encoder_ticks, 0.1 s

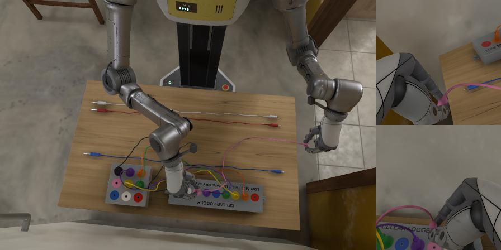R joints 33 13 -41 97 10 -65 79, 682 39 123, 10 57 -82, 99 -17 0, 0, tips 17 39 134, 17 62 135, 8 48 68, -11 46 60. L joints -2 26 14 131 31 -92 20, 484 427 136, 3 -17 -98, -98 -17 0, 3, tips 16 -37 134, 17 -64 135, 7 -48 70, -11 -46 62. Torso joints 831. Base. Camera 748 27 1045, -31 -4 -95, -10 99 -1
2422,2201,1576,3151,2167,1308,2943,0,17,39,134,17,62,135,8,48,68,-11,46,60,2030,2344,2211,3536,2401,1001,2281,3,16,-37,134,17,-64,135,7,-48,70,-11,-46,62,831,0,0,2048

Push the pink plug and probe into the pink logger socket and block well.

2407,2196,1571,3126,2152,1341,2940,0,17,47,132,18,55,133,7,48,67,-11,46,60,2030,2344,2211,3535,2402,1001,2281,0,17,-43,133,17,-59,134,7,-48,70,-11,-46,62,831,0,0,2048
